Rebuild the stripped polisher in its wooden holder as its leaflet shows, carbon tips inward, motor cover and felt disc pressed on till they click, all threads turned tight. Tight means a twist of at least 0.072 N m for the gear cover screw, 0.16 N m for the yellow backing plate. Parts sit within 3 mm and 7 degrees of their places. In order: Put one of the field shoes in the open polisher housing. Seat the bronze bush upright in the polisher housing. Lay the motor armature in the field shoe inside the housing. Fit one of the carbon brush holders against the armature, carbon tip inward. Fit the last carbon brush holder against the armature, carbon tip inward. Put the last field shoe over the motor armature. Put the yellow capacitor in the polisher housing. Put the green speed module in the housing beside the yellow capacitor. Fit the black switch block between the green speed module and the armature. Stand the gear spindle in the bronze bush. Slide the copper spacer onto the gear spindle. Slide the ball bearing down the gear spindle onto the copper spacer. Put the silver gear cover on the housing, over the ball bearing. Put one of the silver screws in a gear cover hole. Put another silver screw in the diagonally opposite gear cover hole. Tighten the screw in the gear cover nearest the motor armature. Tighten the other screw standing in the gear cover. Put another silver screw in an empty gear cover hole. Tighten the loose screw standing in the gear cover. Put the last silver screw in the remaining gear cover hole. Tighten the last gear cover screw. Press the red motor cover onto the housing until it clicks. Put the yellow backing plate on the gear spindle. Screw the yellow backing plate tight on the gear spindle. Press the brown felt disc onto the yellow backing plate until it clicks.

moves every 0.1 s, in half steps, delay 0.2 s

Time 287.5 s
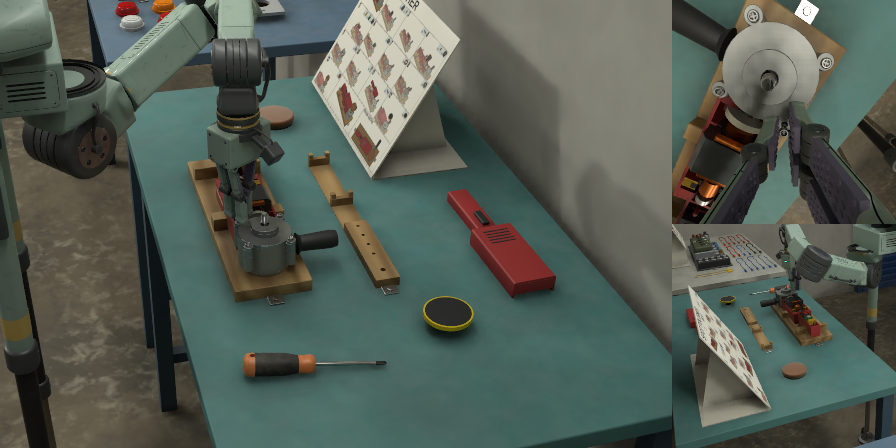C533 R467716586500600500432500427008e451666674

R500512500
R500510500
R500500500
hold
hold
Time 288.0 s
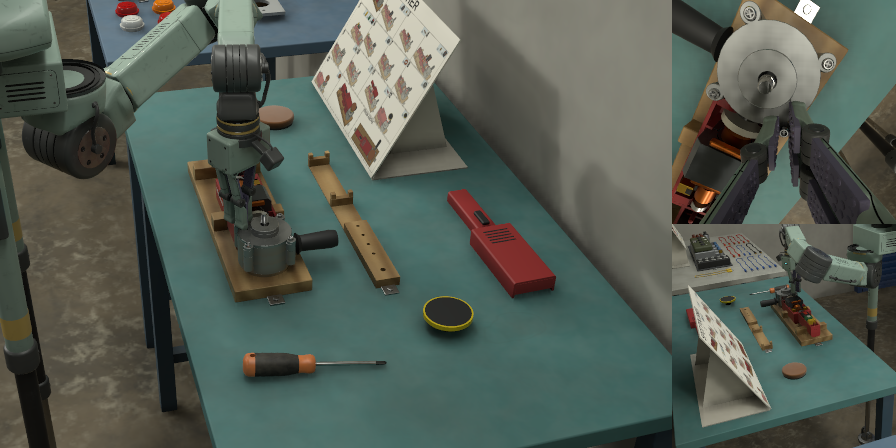C533 R466718586500600500432500427008e452667674

hold
hold
hold
R500498500500546500500
R498500496500590500500
R497500498500610500500e528544495
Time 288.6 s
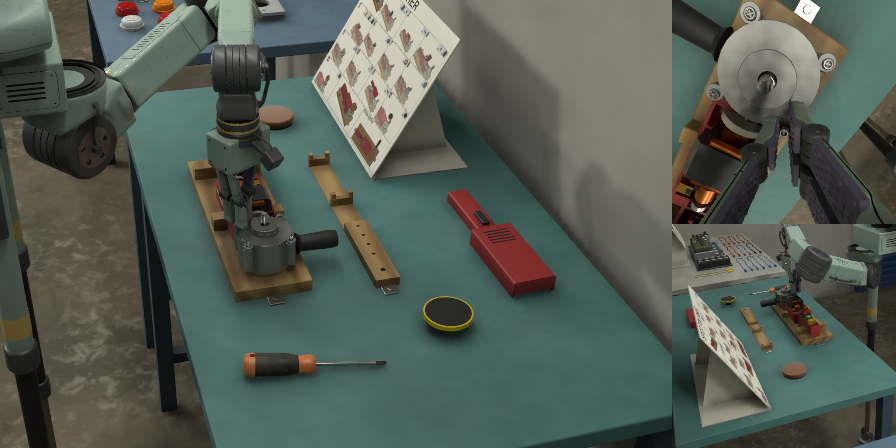C533 R466718586500600500430500429008e452667674

R497500498500614500500e514522497
R496500499500616500500e502506501
R496500499500614500500e499500502
R496500502500614500500e498500499
R496500502500612500500e498502503
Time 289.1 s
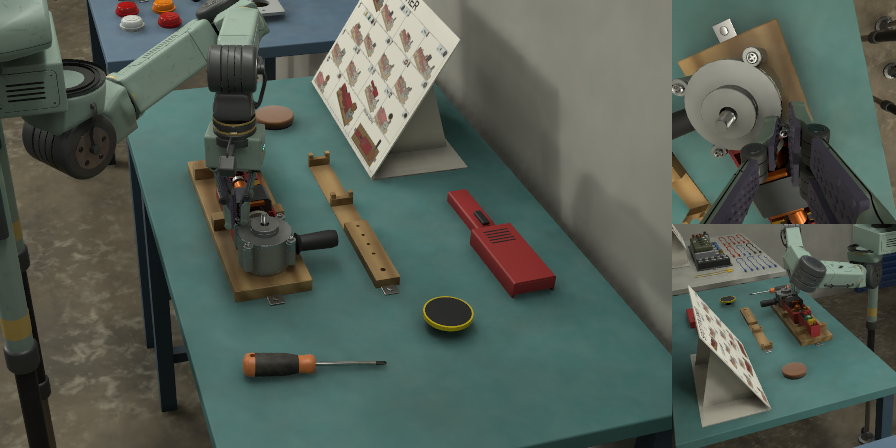C533 R465718585500600500402500519008e456675674

R498500503500612500500e498504503
R498500503500614500500e498502503
R499500504500612500500e495500504
R499500504500614500500e492494504
R501500506501616498500e491494506
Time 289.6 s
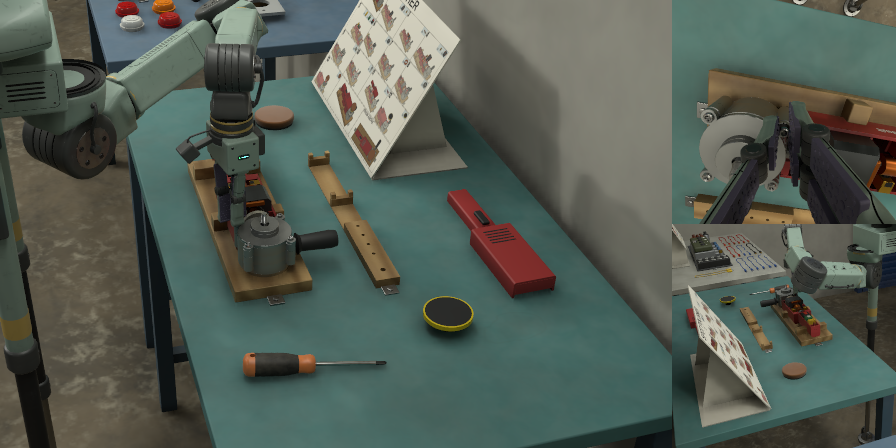C533 R464718586500600500463500593008e456676674

R501500506501616498500e494498505
R504500505500614500500e495500504
R504500505500614500500e497504505
R505500503501612498500e505514503
R505500503501608498500
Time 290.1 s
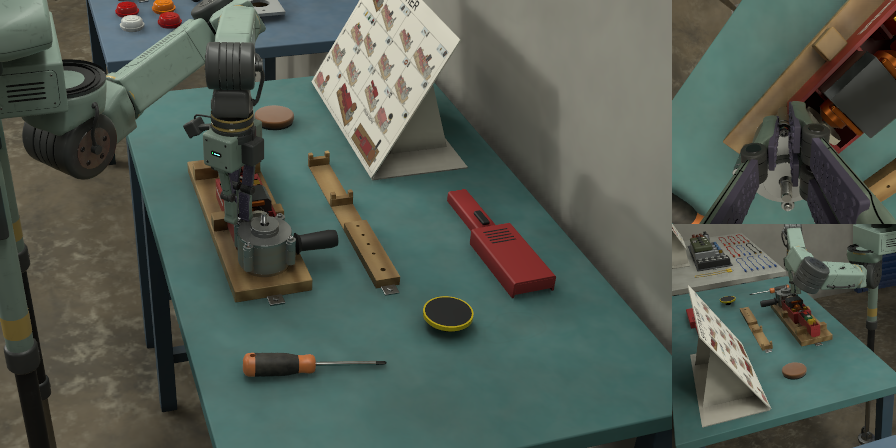C533 R464718588500600500559500580008e454675676

R503500502500570500500
R502500501500526500500
hold
hold
R498500499500454500510e482466505
